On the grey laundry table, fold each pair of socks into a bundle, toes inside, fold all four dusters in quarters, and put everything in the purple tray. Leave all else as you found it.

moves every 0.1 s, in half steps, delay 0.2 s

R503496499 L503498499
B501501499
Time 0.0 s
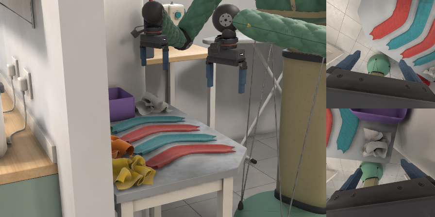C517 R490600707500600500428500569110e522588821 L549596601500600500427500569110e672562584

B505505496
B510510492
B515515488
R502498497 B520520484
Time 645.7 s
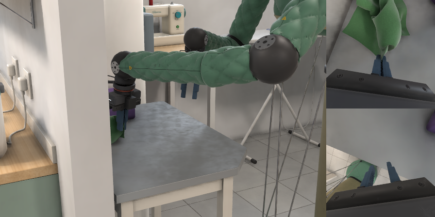C517 R523621665487596476412500547036e584591789 L467629605489599510570500572003e569555522

L545498458500502500500
L545498458502504500500
L548498456e539488459
L548498456
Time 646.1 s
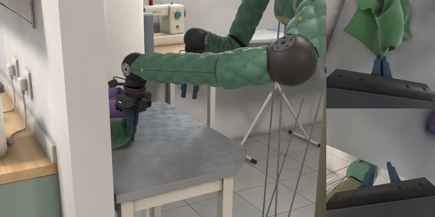C517 R523621665487596476412500547036e584591789 L476629597489599510571500571003e577554514

L548498456500502502500
L550498456
L548498454500502500500
L545498458
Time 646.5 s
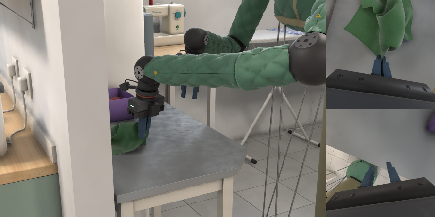C517 R523621665487596476412500547036e584592789 L486629587488599511572501569003e587552504

L545498458502502500500
L541498461
L541498461500504500500
L539498465
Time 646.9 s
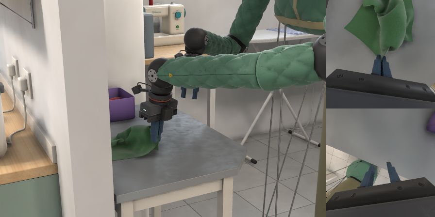C517 R523621665487596476412500547036e584592789 L495629578488599512573500569003e598549496

L535498469500502500500
L531496473e525484481
L527498475500502500500e521484483
L523496481502504502500
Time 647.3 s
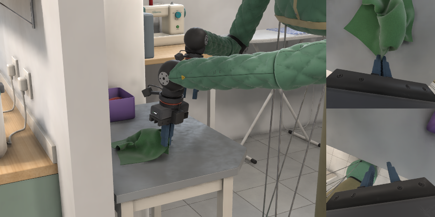C517 R523621665487596476412500547036e584592789 L503630571489599512574500567003e607546491

L519498485
L510496492
hold
hold
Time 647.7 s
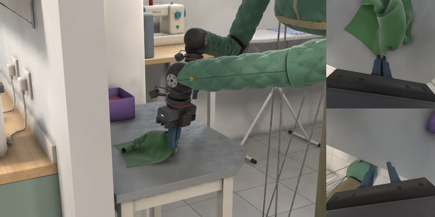C517 R523621665487596476412500547036e584592789 L507630566488598513575500566003e612543487

hold
hold
hold
L502498504
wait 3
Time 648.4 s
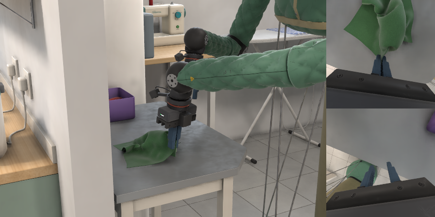C517 R523621665487596476412500547036e584592789 L507629566488598513575500566003e612543487

R492494490500494500500 L502498502500500500510
R483492479502486500500 L504498502500500500521
R473488471502482500500 L506500500
R471486465502482500500 L506498500500500500505
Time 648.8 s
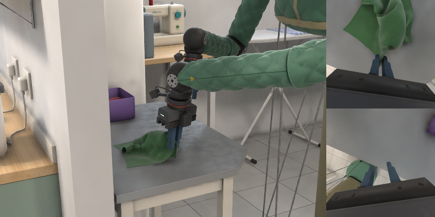C517 R522620663488596476411500545036e583592788 L507630567488598513575500566020e612543487

R467484461500482500500 L504490498500502500500
R465484457500482500500 L504478498498504500504
R461486457502482500500 L504466498498506500500
R462484455502482500500 L504460500500506500504
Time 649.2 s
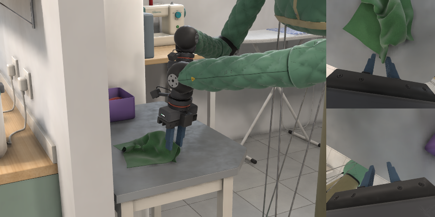C517 R515618655491597476405499532036e572593781 L508629566488598513576500566033e613543487

R462486455500482500500 L502464500
R462488455500482498500 L502472502500504500500
R461490457502482500500 L500482502500508500500
R463492457502482500500 L494490500498510500500
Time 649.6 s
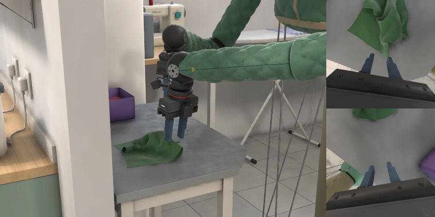C517 R507616646494597476402499521036e561593771 L508623565489598513577500563037e614540485

R463494457502482500500 L486494498498512500500
R463496459502480500500 L480492497498512498500
R463500457502480500500e456494442 L474492497500510498500
R464500455504480502500 L470494495498510500500
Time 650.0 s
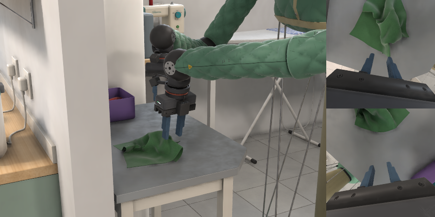C517 R498614635498597477400500505036e550592761 L506620565490599514582501557037e612539485

R464502453504480502500 L468496493498512500500
R462500453504480502500 L464494493498512500500
R462502455502480500500 L462494495498512500500
R463504457502480500500 L462496495498510500500
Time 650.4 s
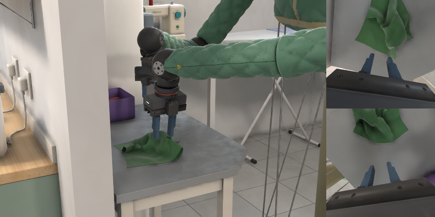C517 R489615625501598480400499490036e540590750 L499620563492599514587500549037e607538486

R465504459504480500500 L464496495498510500500e461498515
R467504461504480502500 L466494495498512500500
R469504465502480502500 L470494495498512500500
R473506469502482502500 L476496497500510500500
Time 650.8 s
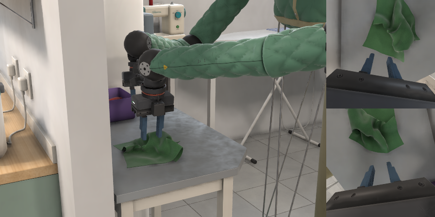C517 R481617615504599484403500475036e532586738 L491620561493599513591500542037e601538489

R475506473504486502500 L478498499498508500500
R475508475504490502500 L480504499498506502500
R477516477502492500500 L482510499498504502500
R475518477502494500500 L484516499496504502500
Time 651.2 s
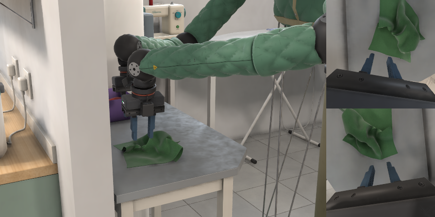C517 R475619607505599487407500463036e525582730 L485620560495599513594500535037e596538491

R477520479502494502500 L482518499496504502500
R479522481502492502500 L484522499498506502500
R483520483502492502500 L486520500498506502500
R484516485502494502500 L488520502496504502500
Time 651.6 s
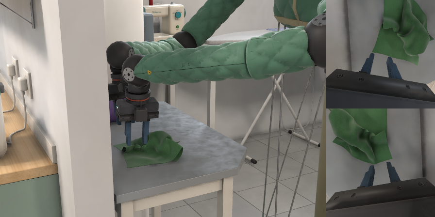C517 R469624602505599489409500458036e522580723 L481624560494599511595502532037e592539493

R486514490502494502500 L490514502496504502500
R490510492502494502500 L492510502
R496502496500494502500 L496502502498502500500
R500498500
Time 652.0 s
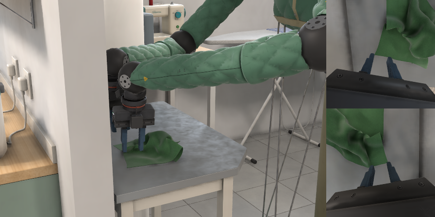C517 R466628599505599491411500454036e521578718 L478629559493599509596504529037e590541496

hold
hold
hold
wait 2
R500496504
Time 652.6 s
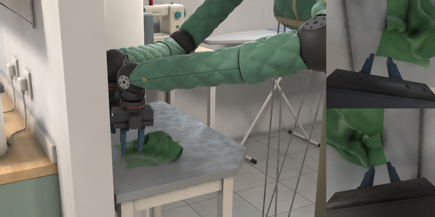C517 R465629598505599491412500452036e520578717 L478629559494599509596504528037e589541496

hold
hold
hold
R500508502 L502508502
R498520500502500500503 L502518502500500498500
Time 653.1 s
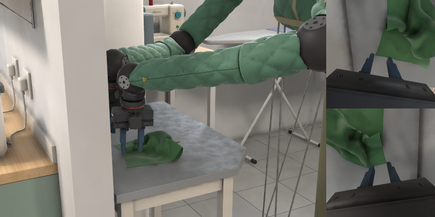C517 R465628599505599491412500452036e520578717 L478629559494599509596504528037e589541496

R498528500 L502526502500500496500
R498528500 L500526502
R498528502500502502500 L500526504498500498500
R498524500 L500524502498500496500
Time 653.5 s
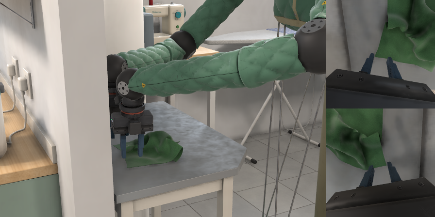C517 R465633598505600492412500452038e521578716 L478633559495599509596502528037e589543497

R500520502502500502500 L502518502
R502514504 L502514502
R502508502500500500500 L502508502e486504512
R502506502 L502504502
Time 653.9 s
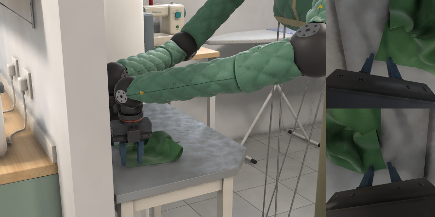C517 R464639598504600493412500452039e522579714 L477639559497600509596500528037e587545500

L500500502
hold
hold
hold
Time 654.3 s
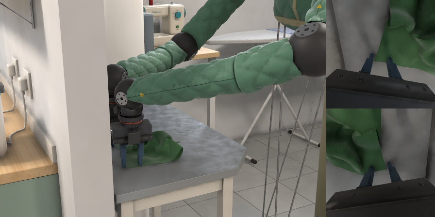C517 R464640598504600493412500452038e522580714 L478640559498600508596500528037e587545500

hold
R502500502500500500493 L502500504500500502493
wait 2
R502500502498500500497
hold
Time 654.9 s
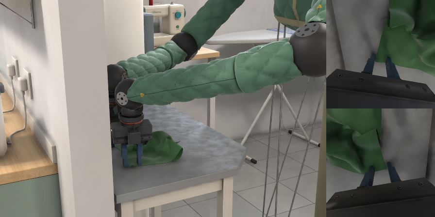C517 R464640598504600493412500452032e522579714 L478640559497600508596500528030e587545500

hold
R502500502500500500494 L502500502500500500490
L502500502500500500490
L502500502500500502490
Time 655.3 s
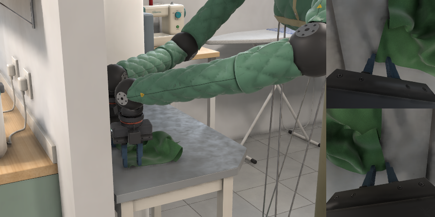C517 R464640598504600493412500452029e522580714 L478640559497600508596500528030e587545500

hold
L502500502500500500504
R502500502
R502500502500500502494 L502500502500500500497
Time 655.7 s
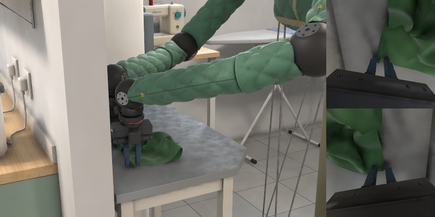C517 R464640598504600493412501452023e522580714 L478640559497600509596500528020e587545500

R504500502
hold
hold
hold
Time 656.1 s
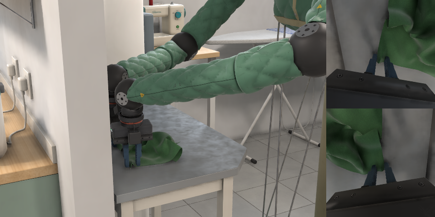C517 R464640598504600493412500452017e522580714 L478640559498600509596500528017e587545500

hold
R502500502498500500494 L502500502498500502493
hold
R502500504
hold
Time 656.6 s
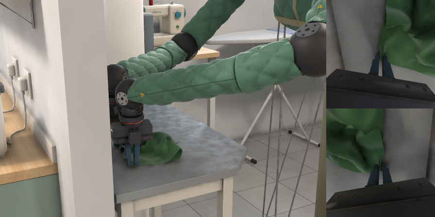C517 R465640598504600493412500452011e522580714 L478640559497600508596500528010e587545500

R502500502500500500496 L502500502500500500497
hold
R502500502500500500504 L502500504500500500504
hold
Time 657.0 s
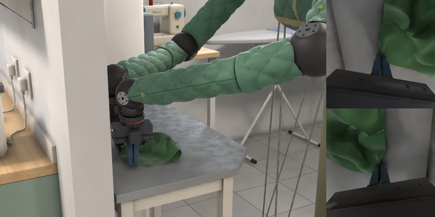C517 R465640598504600493412500452004e522580714 L478640559497600508596500528004e587545500

R502500504500500500495 L502500504500500500495
R504500504
hold
hold
